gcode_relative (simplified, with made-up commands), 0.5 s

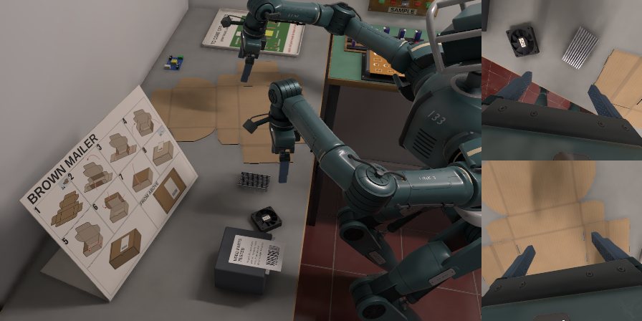R 578 -334 131, 22 -8 -97, 4 -99 9, 110. L 494 70 95, 1 8 -100, 7 -99 -7, 110. Base. Camera 619 963 946, -2 -73 -69, -100 2 1

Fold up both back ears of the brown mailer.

M100 (base) 34.3 -74.8 -1.6
